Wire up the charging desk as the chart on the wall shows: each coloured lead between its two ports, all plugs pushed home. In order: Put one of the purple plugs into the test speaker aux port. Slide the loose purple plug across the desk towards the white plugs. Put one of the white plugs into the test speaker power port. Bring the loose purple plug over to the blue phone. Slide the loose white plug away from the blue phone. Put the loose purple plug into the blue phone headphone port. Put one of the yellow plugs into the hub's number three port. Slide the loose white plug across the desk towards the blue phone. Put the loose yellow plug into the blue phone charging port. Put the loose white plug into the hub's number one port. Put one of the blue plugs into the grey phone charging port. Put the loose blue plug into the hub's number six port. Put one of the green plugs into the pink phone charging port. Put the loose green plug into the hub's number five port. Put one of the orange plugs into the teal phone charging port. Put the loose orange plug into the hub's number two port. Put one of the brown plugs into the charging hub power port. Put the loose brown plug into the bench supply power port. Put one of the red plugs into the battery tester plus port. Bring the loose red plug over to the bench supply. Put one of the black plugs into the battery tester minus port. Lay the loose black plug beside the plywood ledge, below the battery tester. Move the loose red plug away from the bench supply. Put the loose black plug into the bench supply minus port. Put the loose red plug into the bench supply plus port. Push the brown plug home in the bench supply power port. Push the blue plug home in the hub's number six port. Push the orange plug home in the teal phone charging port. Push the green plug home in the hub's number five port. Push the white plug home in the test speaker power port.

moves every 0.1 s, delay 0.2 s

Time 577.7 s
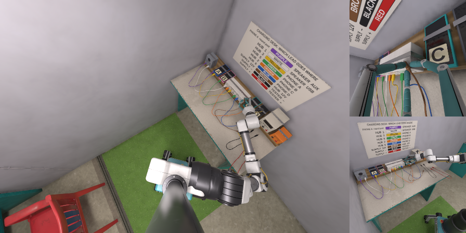C569 R633762387519551584489586451012t500488699i512506699m489506700e605728236

R499505496516500496500i499500500m500501500
R498504496517500496500t500506498i494497497m507497497
R499504496517501495500t500511496i487493494m513492494
R498504497514501496500t500514495i483490492m518489491
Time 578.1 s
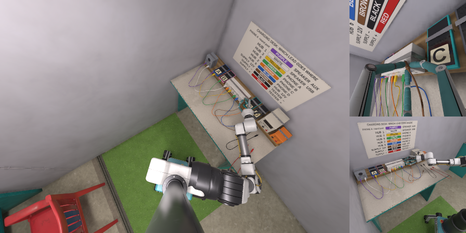C569 R633762387520536591492593465009t500488699i509506699m491505700e596735232

Rt500510496i487491494m516491493
R495500497504503499500t500509497
R490498493502507500500m515492494e470516500
R483497491501513500500i487491495m514492494e444525506
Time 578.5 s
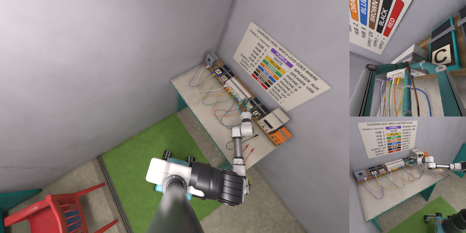C569 R632762386522525594494597476006t500490698i508505698m492504699e586741232

R479497489500518500500e422530515
R477499491500522499500t500511497i485490494m515491494e408528526
R477501493500523499500t500512496i484490493m516490493
R478504497501524499500
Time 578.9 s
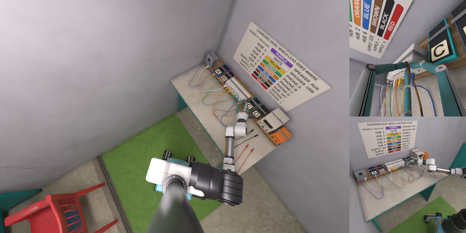C569 R628761383538524589490597478006t500490699i508505699m492504699e564750235

R479508501501524500500i485490493e386496563
R484509505501522500500
R486511507500518500500
R488512507499515500500e436471557
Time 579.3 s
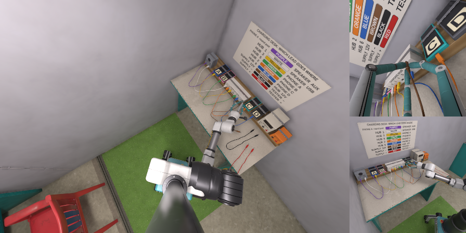C569 R624762382560523576485597482006t500490699i508505699m492504699e529751252

R488513507499513500500e465479536
R489516509499514500500e494492518
R491517510500517500500e516502507
R494518508501517499500e528507502
